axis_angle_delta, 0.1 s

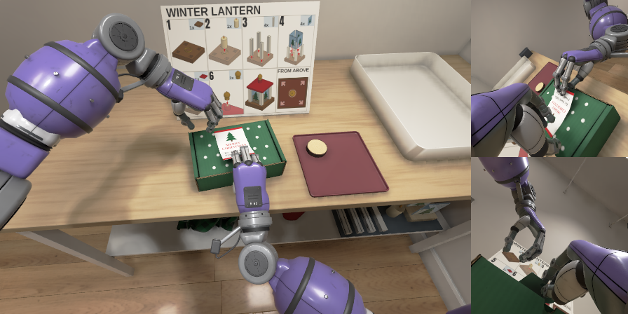R 469 -83 86, 94 -10 -34, 34 -3 94, 0, tips 16 42 124, 25 52 125, 6 53 125, -10 43 56. L 546 -4 126, 10 -6 -99, 29 96 -3, 27, tips 15 -26 124, 21 -68 126, 4 -68 125, -12 -69 122. Base. Head -11 54. Camera 170 -15 504, 58 -11 -81, -19 -98 0

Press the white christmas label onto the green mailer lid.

right position: 0.0 0.0 0.0; gripper: 0.1; thumb: 0.3 1.5 -0.6; index: -0.2 -0.8 -0.3; middle: -0.1 -0.6 -0.3; ring: 0.0 0.0 0.0
left position: 0.5 -4.6 -1.7; rotation: 0.30 0.95 0.11 4.6; gripper: 2.7; thumb: 0.0 0.0 0.0; index: 0.0 -0.1 0.0; middle: 0.0 0.0 0.0
base: 0.0 0.0 0.0
head: -0.1 0.0
